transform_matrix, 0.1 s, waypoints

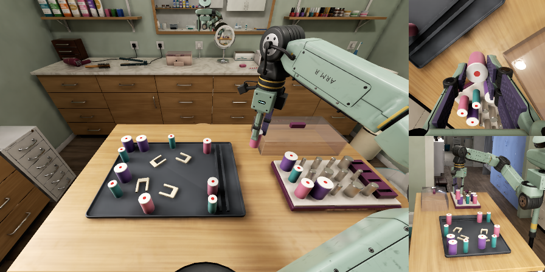R 649 -163 165, 0 0 -100, 82 -57 0, 30. Base. Camera 242 1 473, 78 1 -63, 1 -100 0
matrix: 0.566 0.824 0.004 0.649 0.824 -0.566 0.003 -0.163 0.005 0.002 -1.000 0.165; gripper: 0.030
base: 0.000 0.000 0.000

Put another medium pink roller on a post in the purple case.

matrix: 0.566 0.824 0.002 0.631 0.824 -0.566 0.002 -0.199 0.003 0.000 -1.000 0.164; gripper: 0.020
